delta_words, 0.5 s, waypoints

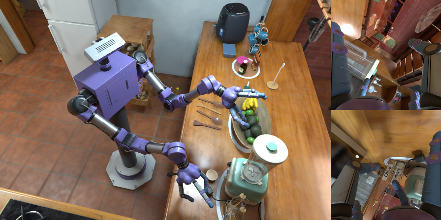R 169 1165 384, 43 72 -54, 84 -11 53, 62, tips 0 -41 179, 145 0 159, 0 41 179, -145 0 159. L 453 864 703, 81 12 -58, 59 -23 77, 168, tips 0 94 179, 143 0 160, 0 -93 179, -144 0 159. Camera 2275, 0 77 63, 100 0 0

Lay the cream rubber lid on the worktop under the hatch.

R right 50 down 72 away 72 tipaway 31 cw 5 tipleft 9 open 1t500500500i502500499m500500500r498500499 L left 67 near 104 tipaway 6 cw 9 tipleft 25 open 1t500499500i504500496m500500500r497500497
